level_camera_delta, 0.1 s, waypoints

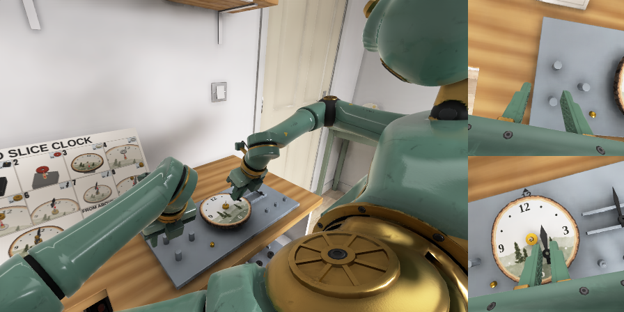R 20 388 572, -28 91 32, 75 0 66, 13. L -154 391 397, -24 92 32, 80 0 60, 45. Base. Camera 483, 1 41 91, 100 -3 0

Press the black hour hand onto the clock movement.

R494500494499500500496 L500499500499501499500 B500500500
